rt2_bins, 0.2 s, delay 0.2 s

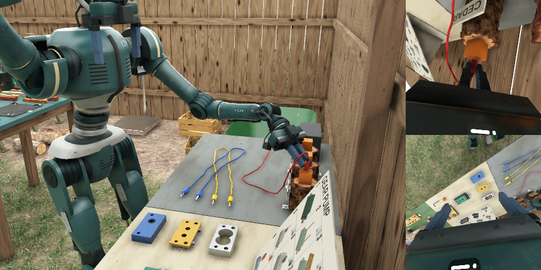R 368 -199 501, 0 0 -100, 0 100 0, 110. L 721 184 160, 75 -38 -53, 45 89 1, 13. Base. Camera 1039 -828 626, -53 78 -35, 83 56 -1

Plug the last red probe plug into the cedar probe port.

0 128 128 128 128 128 128 0 128 128 125 128 128 128 255 128 128 128
